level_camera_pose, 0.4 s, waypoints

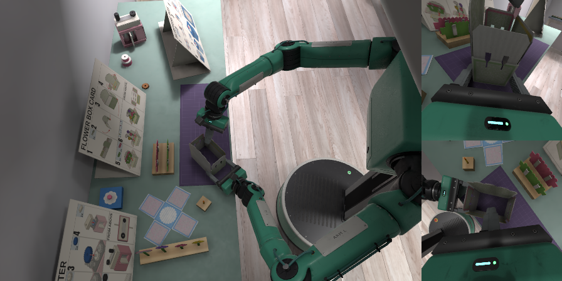R -34 1032 529, -18 91 -37, -90 -1 43, 0. L 0 1153 465, -63 33 71, 74 0 67, 81. Base. Camera 1989, -2 89 45, 100 2 0
R492758382482591463410499543000 L500788366437533571574500567081 B500500500

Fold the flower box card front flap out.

R491760382482591463410499543000 L500788366437533571574499567076
